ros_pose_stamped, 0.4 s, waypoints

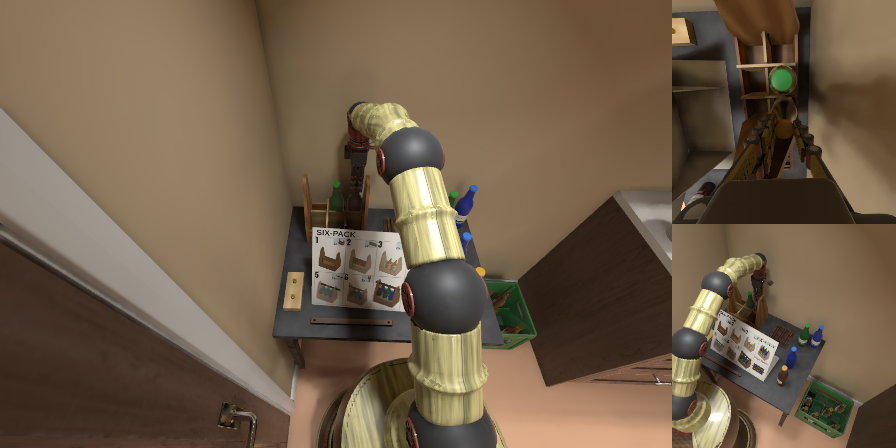R 797 -34 999, 0 0 -100, 98 -20 0, 29. Base. Camera 56 178 1764, 59 -11 -80, -18 -98 0
pose: {position: {x: 0.7971, y: -0.0337, z: 0.9989}, orientation: {x: -0.775, y: -0.632, z: 0.000, w: 0.000}}
gripper: {position: 0.0287}
base: {forward: 0.0000, left: 0.0000, turn_left: 0.000}

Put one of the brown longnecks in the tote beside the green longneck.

pose: {position: {x: 0.7969, y: -0.0334, z: 0.9976}, orientation: {x: -0.775, y: -0.632, z: 0.002, w: 0.002}}
gripper: {position: 0.0458}
base: {forward: -0.0001, left: 0.0000, turn_left: 0.000}
